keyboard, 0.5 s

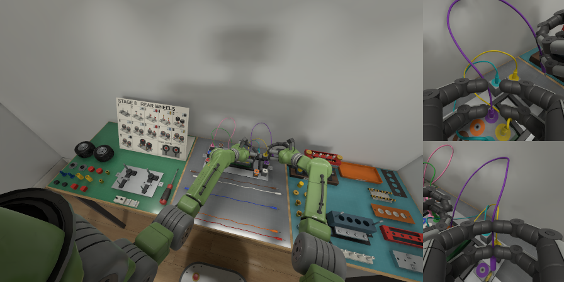R 304 653 532, -37 48 80, 91 0 42, 0, tips 18 -7 131, 18 5 131, -18 6 131, -18 -8 131. L 207 682 543, 69 47 55, 63 0 -78, 12, tips 18 14 131, 18 -14 131, -18 -14 130, -18 16 131. Base. Camera 1636, 0 75 66, 100 0 0

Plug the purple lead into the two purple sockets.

L> a5 r11 s4 x1 ring 0 -2 0
